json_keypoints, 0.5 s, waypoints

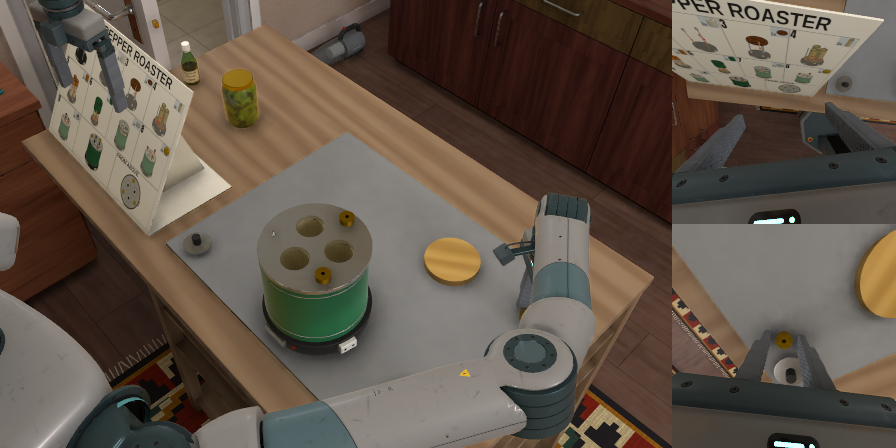R 709 -474 27, 0 0 -100, 80 60 0, 41. L 543 358 298, 0 0 -100, 0 -100 0, 128. Base. Camera -57 -558 1056, 56 36 -75, 54 -84 -1
{"right": {"points": [708.8, -474.2, 147.5, 684.2, -492.6, 27.5, 733.4, -456.1, 27.4]}, "left": {"points": [542.9, 358.3, 418.0, 542.7, 284.3, 298.0, 542.7, 432.3, 298.0]}, "base": [0.0, 0.0, 0.000]}

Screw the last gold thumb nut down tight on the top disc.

{"right": {"points": [708.6, -472.7, 144.1, 695.7, -483.2, 24.2, 721.6, -464.0, 24.1]}, "left": {"points": [542.6, 358.6, 418.0, 542.5, 284.6, 298.0, 542.5, 432.6, 297.9]}, "base": [0.0, -0.1, 0.000]}
